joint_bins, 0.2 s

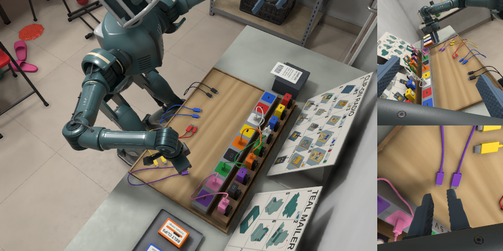R joints 112 62 -98 84 -73 94 140, 500 -364 88, 10 19 -98, -89 45 -1, 21. L joints 110 58 -86 61 -11 96 -105, 477 287 305, -7 -98 -19, -77 18 -61, 110. Torso joints 204. Base. Camera 774 -768 1081, -29 47 -84, 85 53 0

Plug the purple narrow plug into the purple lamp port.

123 148 133 145 129 98 162 48 128 128 128 128 128 128 128 255 128 128 128 128
